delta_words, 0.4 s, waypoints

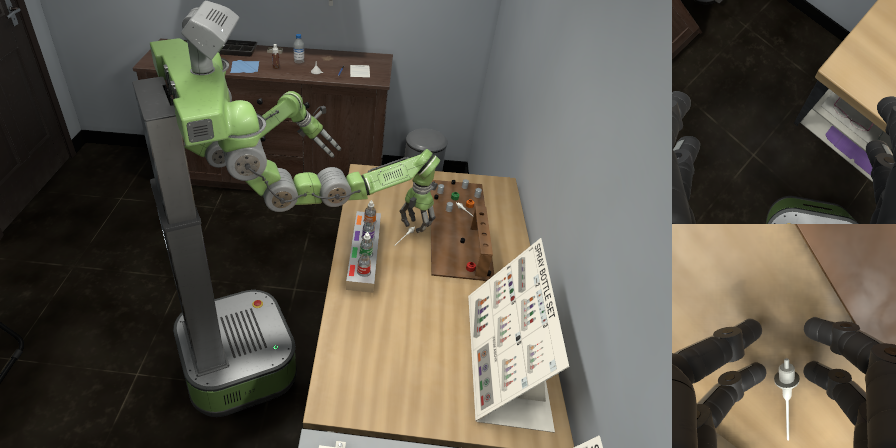R 302 1232 1461, -1 100 0, 75 1 -66, 29, tips 18 -23 146, 18 22 147, -18 23 147, -18 -22 146. L -21 1150 1849, 50 81 31, 52 0 -85, 126, tips 18 74 147, 18 -74 147, -18 -74 147, -18 74 147. Base. Camera 1254, 1 65 76, 100 -2 0

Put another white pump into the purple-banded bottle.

R right 0 close 13t500507500i500492500m500492500r500506500 L right 0t500500500i500500500m500500500r500500500 B500500500
